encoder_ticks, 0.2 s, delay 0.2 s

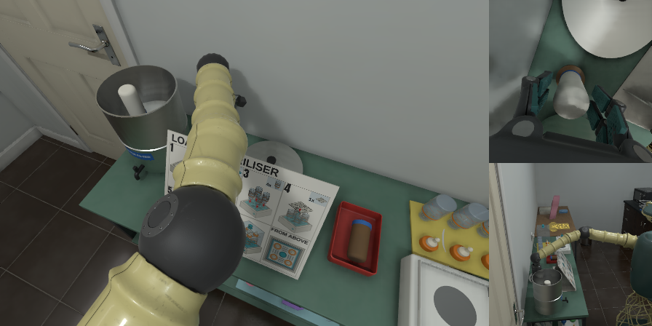R joints 102 7 56 52 -60 -75 -71, 975 -7 95, -1 -1 -100, -96 -29 1, 71. Torso joints 583. Camera 537 -348 715, 49 28 -83, 49 -87 0
3212,2130,2691,2636,1368,1199,1244,71,583

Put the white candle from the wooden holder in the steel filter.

3211,2129,2691,2634,1369,1198,1243,27,583
